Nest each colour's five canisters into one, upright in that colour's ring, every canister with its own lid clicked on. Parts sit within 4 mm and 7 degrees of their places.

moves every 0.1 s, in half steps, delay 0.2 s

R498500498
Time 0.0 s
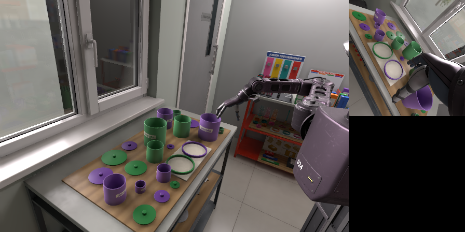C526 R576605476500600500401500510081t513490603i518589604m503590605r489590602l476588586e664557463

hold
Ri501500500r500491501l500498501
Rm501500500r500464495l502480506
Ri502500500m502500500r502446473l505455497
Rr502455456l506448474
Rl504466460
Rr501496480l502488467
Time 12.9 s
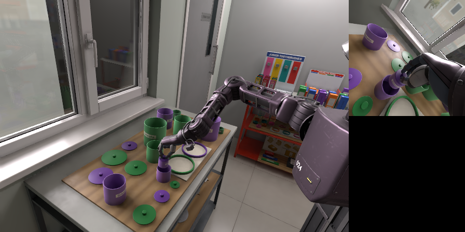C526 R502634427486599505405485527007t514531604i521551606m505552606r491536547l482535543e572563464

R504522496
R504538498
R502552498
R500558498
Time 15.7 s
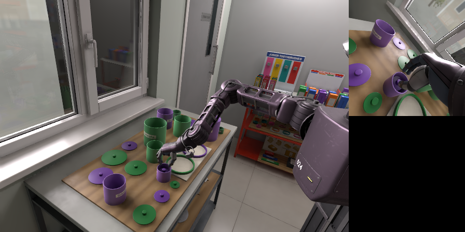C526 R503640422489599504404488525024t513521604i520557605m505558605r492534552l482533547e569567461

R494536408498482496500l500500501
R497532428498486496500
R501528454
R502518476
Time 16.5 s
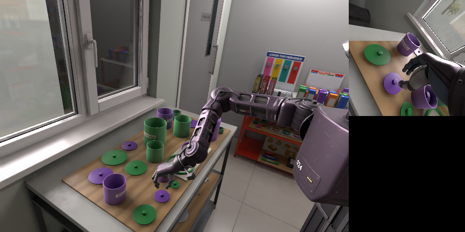C526 R501649400492600501401492511023t513522604i520556605m505557605r492534555l482533550e557573448

R502530496
R502540496e496522490
R502538496
R502532498
R504524498t500505500i500495500m500495500
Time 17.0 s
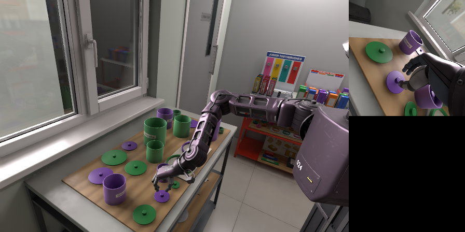C526 R502654399492600501401492511023t513522604i520556605m505557605r492534555l482533550e556576447

R502514498
Rt500505500i500495500m500495500
R502502498t500505500i500494500m500495500
Rt500505500i500495500m500495500
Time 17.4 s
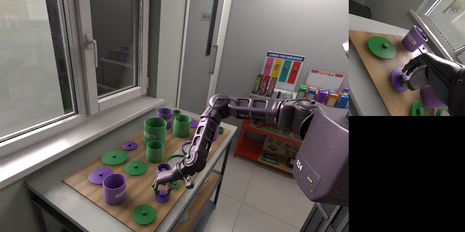C526 R502659399492600501401492511016t513525605i520553605m505554605r492534555l482533550e556579446

Rt500505500i500494500m500495500
Rt500502499i499498499m500498499
Rt501507498i499496499m500497498
R502496498t501512496i498495498m500495497r500500498l501500498
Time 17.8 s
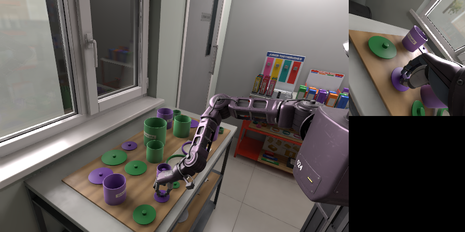C526 R502659399492600501401492511010t512527605i521549606m505550606r492534555l482533550e556579446

R502484498t501514495i499493497m500494497
R500460502t501513496r500500497
R500434506m500493497l501500498e508452522
R500416520i498493498r500500498e517438532
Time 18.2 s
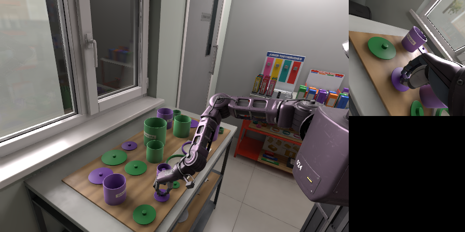C526 R502657399492600501401492511008t512528604i520548606m505550605r492534554l482533548e556579446

R503412538e527432539
R503426564r500500498l500500498
R504448586
R502472594
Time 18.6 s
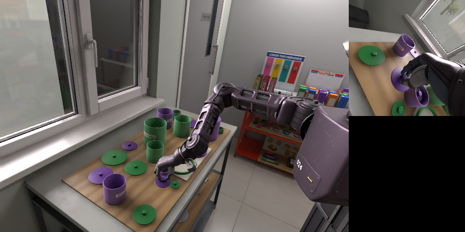C526 R502641405492600501401492511008t512528605i520548606m506550605r492534552l483533546e559568452

R502492592500498500500t502513496r500500498l500501498
R501506574e539496529
R503518544
R500516516
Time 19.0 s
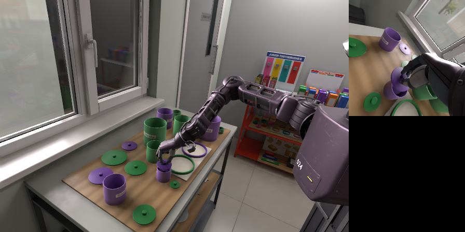C526 R502637424492600501401492510008t513528605i520548606m506549605r492533549l482533544e570563462

R500510504r500501499l500501499
hold
hold
hold
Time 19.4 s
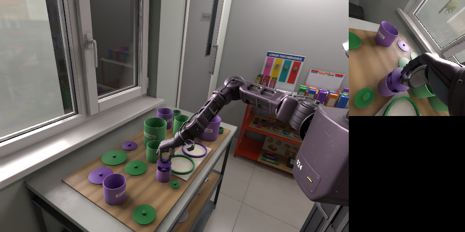C526 R502639428492600501401492510008t513528605i520548606m506549605r492534548l482535543e573564464

R504508494r499501499
R506518492
R504520494
R502518498
R502516498
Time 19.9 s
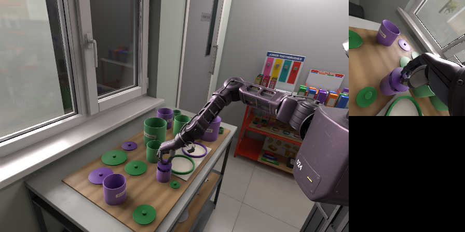C526 R502642427492600501401492510008t513528605i520548606m506549605r491535547l482535543e572565464

R502518498
R500522498
R500528498
R500536498
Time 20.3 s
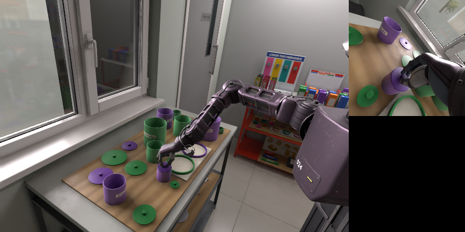C526 R502645427492600501401492510008t513528605i520548606m506549605r491535547l482535543e572567463

R498544500
R498546500
hold
hold
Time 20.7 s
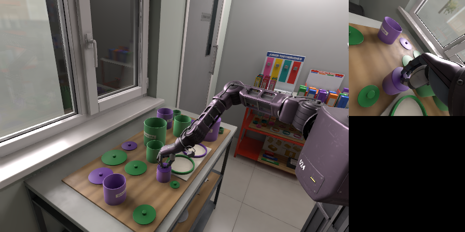C526 R502646427491600500401491510008t512529604i520548606m506551606r491535547l482535543e571569463

R496530502
R496514502e500500500
R496482498e504480504
R496448490e508474508
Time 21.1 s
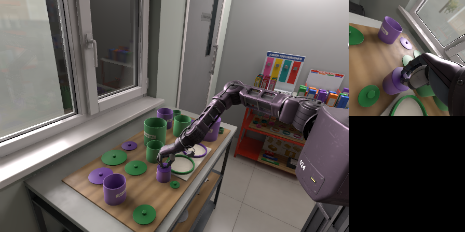C526 R502646427492600500401492510008t512529604i520548606m506550605r491535547l482535543e571569463

R487420464500502502500e500470500
R483418434
R474426410500504500500
R468440401502504500500
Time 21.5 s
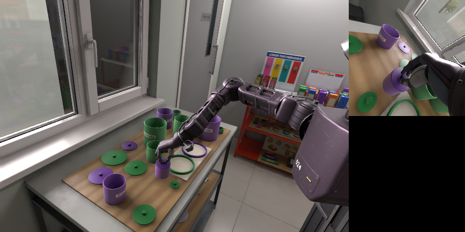C526 R500636423492600500401492511008t513528604i520548606m506549605r491535547l482535543e571565463

R464452397502506500500
R464458395500506500500e434476423
R464460393500506500500e438476417
R466462393500504502500t500513496m499494498r500501500e444482415
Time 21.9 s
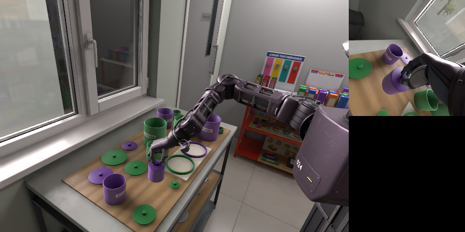C526 R494625404492600501401492514008t513528604i520548606m506549605r491535547l482535543e561559453

R466468395500504502500e450478409
R470474407500504500500e460480415
R477484428
R487494454
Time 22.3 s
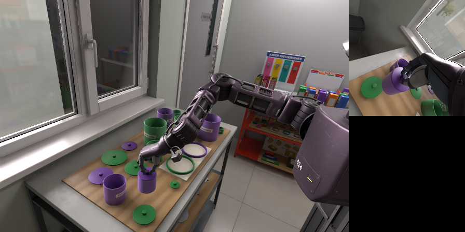C526 R487618383492600501402492518008t512528604i520548606m505550606r491536547l482535543e549555436

R496500478
hold
hold
hold
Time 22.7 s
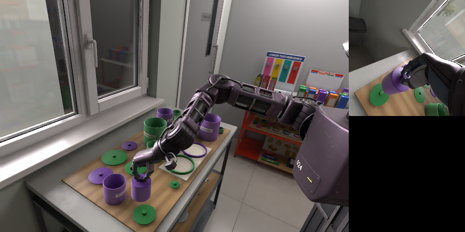C526 R484617375493600501402493518008t512528604i520548606m505550606r491536547l482535543e545554426

B502497501
B510490504
B520479508
B530468512
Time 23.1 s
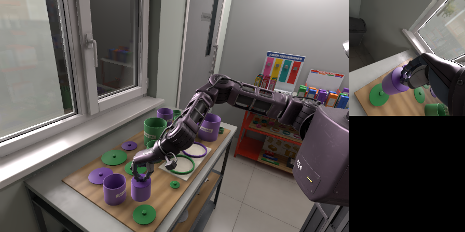C526 R484617375492600502402492518008t512528604i520548606m505550606r491536547l482535543e545554426

B537460514
B541457516
B541457516
B539460515
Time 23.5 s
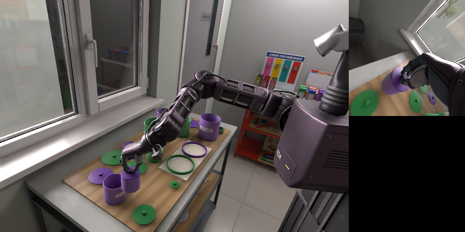C526 R472617385492600501401492515008t512528604i520548606m505550606r491536547l482535543e533554436

B531467512
B522476509
B512487505
hold
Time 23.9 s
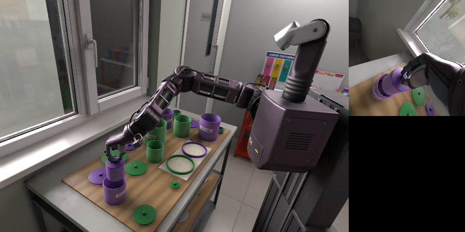C526 R456617397493600500401493511008t512528604i520548606m505550606r491536547l482535543e515554450

hold
hold
hold
hold
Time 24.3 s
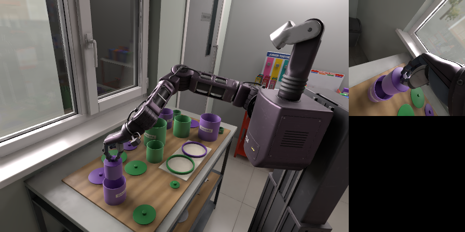C526 R456616396492600501401492510008t512528604i520548606m505550606r491536547l482535543e512554452

hold
hold
hold
hold
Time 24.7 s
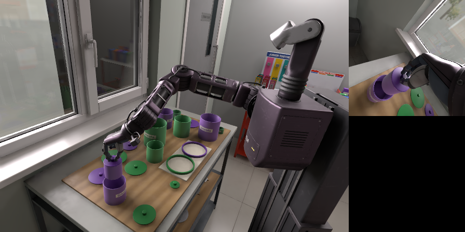C526 R455617397493600501401492510008t512528604i520548606m505550606r491536547l482535543e512554453

hold
R502506498
R504514496
R504518496m500493497
R504516496
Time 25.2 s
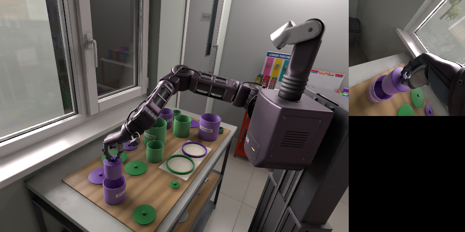C526 R455617397492600501401492510008t512528604i520548606m505550606r491536547l482535543e512555453

R504508496
R504502496
hold
hold
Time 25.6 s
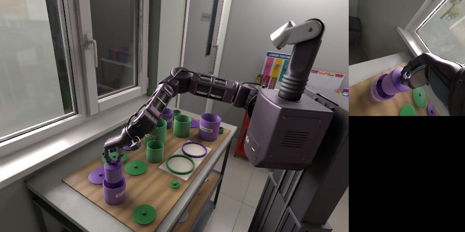C526 R456621397493600501401492510008t512528604i520548606m505550606r491536547l482535543e512557452

hold
R500510498
R502520498
R502532498
R502540496
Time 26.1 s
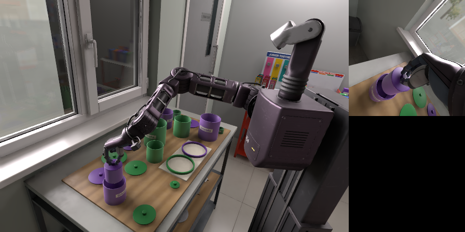C526 R456621397492600501401492510008t512528604i520548606m505550606r491536547l482535543e512557452

R502552496502500502500
R504564498e494534486
R502566498
R502560498
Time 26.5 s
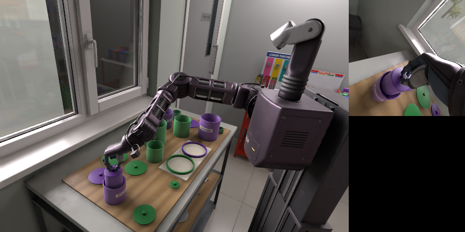C526 R455629396492600501401492510008t512528604i520548606m505550606r491536547l482535543e511563451

R502548498
R504534498
R502520498
R502514498t501510497i499495498m500494497
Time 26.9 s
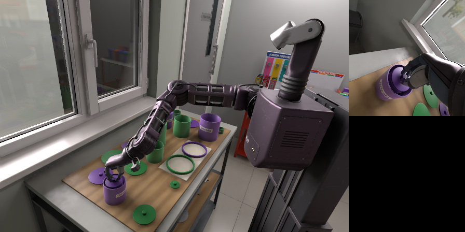C526 R456642397492600502401492510008t512528604i520548606m505550606r491536547l482535543e511570448

R502506498t500503499i500498499m500498499
Rt500499500i500501500m500501500
R502504498t500497500i500503500m500503500
Rt500495500i500505500m500505500
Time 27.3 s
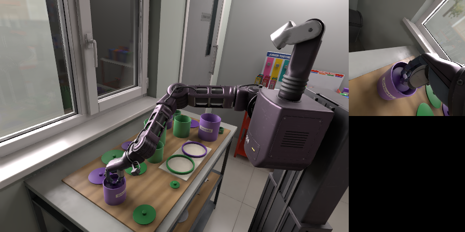C526 R456645396492600501401491510008t512528604i521548606m505550606r491536547l482535543e511572448

Ri500504500
Rt500495500
Rt500495501
Rt500494501
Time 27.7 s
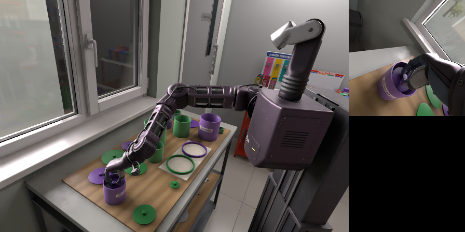C526 R456645396491600501401491510014t512527604i521552606m505554606r491536547l482535543e511572448

hold
Rt500494501
Rt501493501
hold
